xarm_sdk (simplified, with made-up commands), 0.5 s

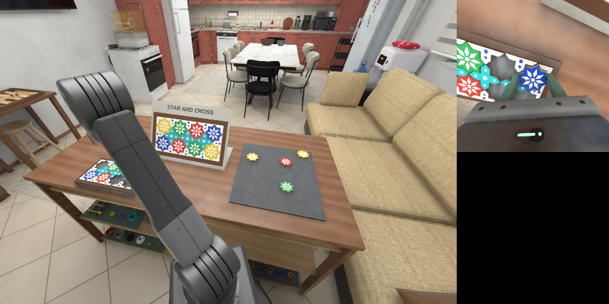R 571 279 45, 0 0 -100, -4 -100 0, 58. Base. Camera -85 -16 633, 75 -16 -64, -21 -98 0
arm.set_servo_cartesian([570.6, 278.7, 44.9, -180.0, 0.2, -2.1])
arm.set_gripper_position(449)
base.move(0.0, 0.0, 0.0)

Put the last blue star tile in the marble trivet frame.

arm.set_servo_cartesian([570.6, 278.6, 40.1, -180.0, 0.2, -2.1])
arm.set_gripper_position(370)
base.move(0.0, -0.1, 0.0)
